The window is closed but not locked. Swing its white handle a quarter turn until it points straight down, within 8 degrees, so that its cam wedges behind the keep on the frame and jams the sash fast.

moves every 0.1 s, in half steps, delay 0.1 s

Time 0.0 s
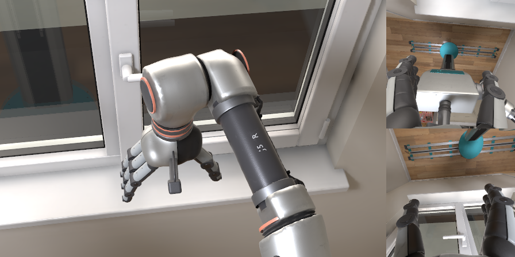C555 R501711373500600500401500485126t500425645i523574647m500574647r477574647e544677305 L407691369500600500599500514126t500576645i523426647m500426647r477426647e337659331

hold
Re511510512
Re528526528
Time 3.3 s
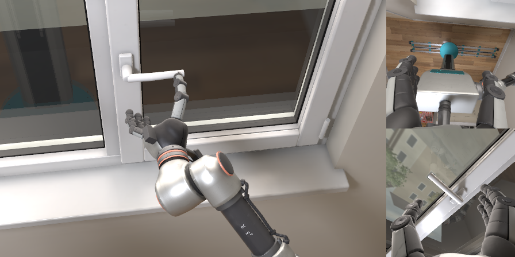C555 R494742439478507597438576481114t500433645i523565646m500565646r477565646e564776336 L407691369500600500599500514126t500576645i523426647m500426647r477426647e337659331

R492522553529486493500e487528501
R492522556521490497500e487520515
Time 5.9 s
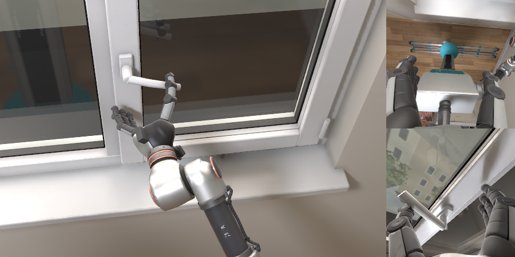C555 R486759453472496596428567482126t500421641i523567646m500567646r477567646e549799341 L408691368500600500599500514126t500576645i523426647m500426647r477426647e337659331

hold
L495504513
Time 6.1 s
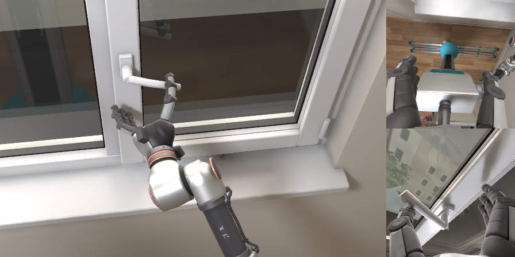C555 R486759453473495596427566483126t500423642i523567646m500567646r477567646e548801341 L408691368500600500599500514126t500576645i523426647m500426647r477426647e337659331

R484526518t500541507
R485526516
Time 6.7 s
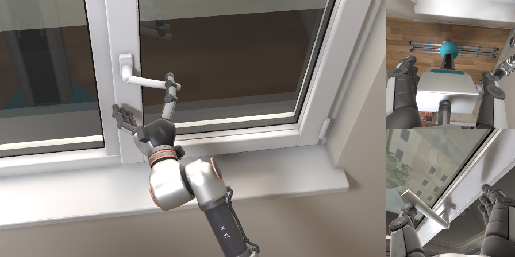C555 R486758453473495596426565482123t500426643i523567646m500567646r477567646e548801341 L408691368500600500599500514126t500576645i523426647m500426647r477426647e337659331

R487522515
R485522513
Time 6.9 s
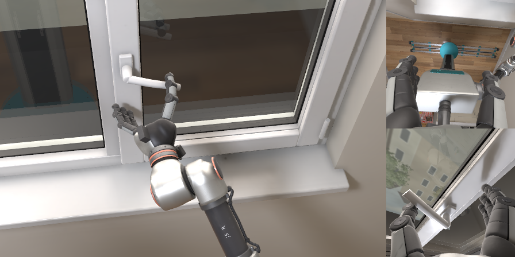C555 R487758453473495596426565482121t500428644i523567646m500567646r477567646e548800341 L408691368500600500599500514126t500576645i523426647m500426647r477426647e337659331

R485520513
R488520516
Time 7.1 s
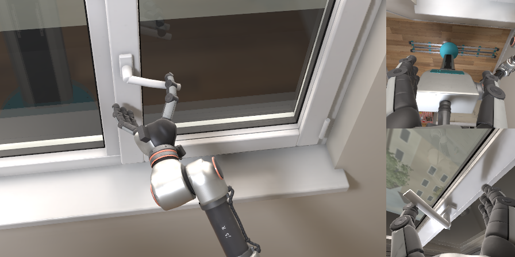C555 R487758453473496596426565482120t500429644i523567646m500567646r477567646e548800340 L408691368500600500599500514126t500576645i523426647m500426647r477426647e337659331

R495514521494498503500
R500512527496502501500
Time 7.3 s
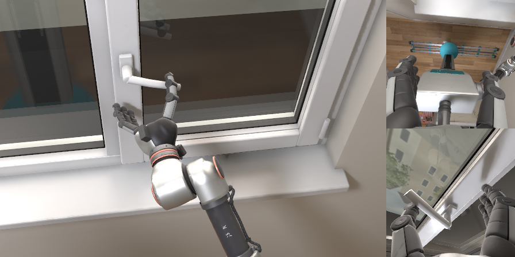C555 R487757453473495596426565482117t500432645i523567646m500567646r477567646e549800340 L408691368500600500599500514126t500576645i523426647m500426647r477426647e337659331

R498512534496504501500
R497514538497506503500t500525502
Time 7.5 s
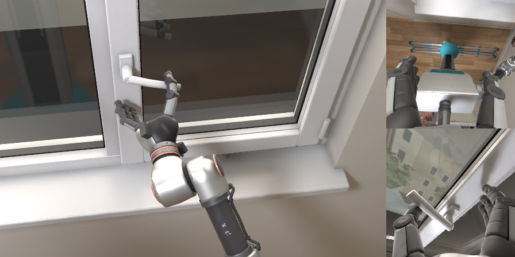C555 R488757454474495597426565484111t500439647i523567646m500567646r477567646e548800341 L408691368500600500599500514126t500576645i523426647m500426647r477426647e337659331

R493516536497506503500t500520502
R490520533497506503500t500515502e478514520
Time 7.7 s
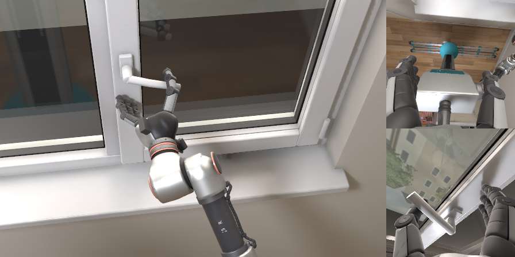C555 R488756457478494597426566487105t500445647i523567646m500567646r477567646e546801344 L407691368500600500599500514126t500576645i523426647m500426647r477426647e337659331

R490520531497504503500t500511502e482510516
R489520526t500509502e485510511
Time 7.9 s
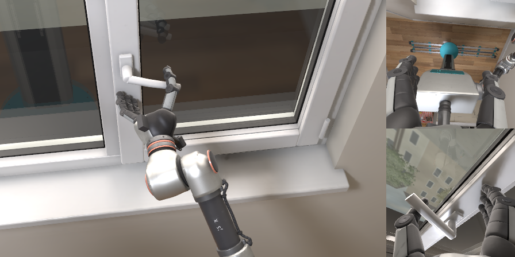C555 R488756459481494598426566490105t500445647i523567646m500567646r477567646e544803346 L408691368500600500599500514126t500576645i523426647m500426647r477426647e337659331

Rt500507502
R490520522497498503500t500505502
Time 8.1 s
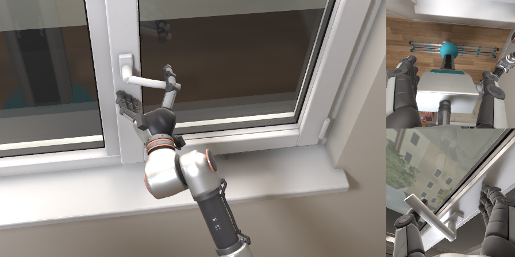C555 R488756459482494598426566490106t500444647i523567646m500567646r477567646e543803347 L408691367500600500599500514126t500576645i523426647m500426647r477426647e337658331

Rt500504501
Rt500503501
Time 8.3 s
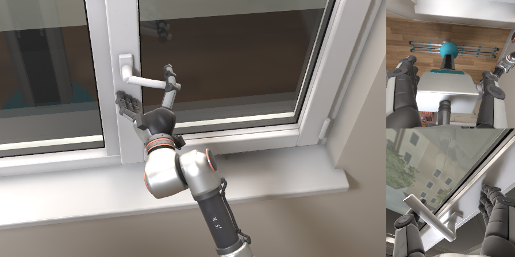C555 R488756459481495598426566489108t500441647i523567646m500567646r477567646e543803347 L408691367500600500599500514126t500576645i523426647m500426647r477426647e337659331

Rt500500501i500502500m500502500r500502500
R496514522t500495502i500507500m500507500r500507500
